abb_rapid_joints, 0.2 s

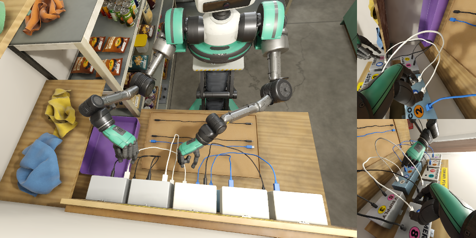R joints 70 28 -1 71 58 -96 -96, 649 -331 392, 72 -9 -69, 6 100 -6, 16, tips 15 25 125, 15 69 126, 6 44 74, -10 40 66, -21 39 59. L joints 71 8 -60 77 49 -51 -45, 629 -125 245, 72 -2 -70, -1 100 -4, 16, tips 15 -25 124, 15 -69 126, 7 -43 74, -10 -40 66, -21 -39 60. Torso joints 297. Base. Camera 770 -41 1034, -40 -16 -90, -9 99 -14
T_ROB_R: MoveAbsJ [69.9,28.0,-0.7,70.9,58.5,-96.2,-96.2], vmax, fine, tool0;
T_ROB_R: g_MoveTo 16.4;
T_ROB_R: Set_thumb [14.7,24.7,124.8];
T_ROB_R: Set_index [15.1,68.6,125.8];
T_ROB_R: Set_middle [6.5,43.6,74.0];
T_ROB_R: Set_ring [-9.7,39.9,65.8];
T_ROB_R: Set_little [-21.3,38.8,59.2];
T_ROB_L: MoveAbsJ [71.4,8.1,-60.1,76.7,48.7,-51.4,-44.6], vmax, fine, tool0;
T_ROB_L: g_MoveTo 15.7;
T_ROB_L: Set_thumb [15.1,-25.3,123.9];
T_ROB_L: Set_index [15.2,-69.0,125.6];
T_ROB_L: Set_middle [6.5,-43.1,74.4];
T_ROB_L: Set_ring [-9.7,-39.8,65.9];
T_ROB_L: Set_little [-21.3,-39.4,59.6];
Set_torso [297.3];
Set_base [0.0,0.0,0.0];

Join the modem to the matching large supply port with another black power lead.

T_ROB_R: MoveAbsJ [60.1,29.4,2.2,86.4,55.3,-95.6,-86.1], vmax, fine, tool0;
T_ROB_R: g_MoveTo 16.1;
T_ROB_R: Set_thumb [14.9,24.4,124.4];
T_ROB_R: Set_index [15.1,68.1,125.8];
T_ROB_R: Set_middle [6.4,43.8,73.3];
T_ROB_R: Set_ring [-9.7,40.1,65.4];
T_ROB_R: Set_little [-20.8,38.5,58.9];
T_ROB_L: MoveAbsJ [69.7,13.9,-59.2,90.6,46.4,-57.6,-37.9], vmax, fine, tool0;
T_ROB_L: Set_thumb [15.1,-25.4,123.9];
T_ROB_L: Set_index [15.5,-69.1,125.0];
T_ROB_L: Set_middle [6.5,-43.2,74.6];
T_ROB_L: Set_ring [-9.7,-39.8,66.0];
T_ROB_L: Set_little [-20.9,-39.5,59.0];
Set_base [0.3,0.0,0.0];
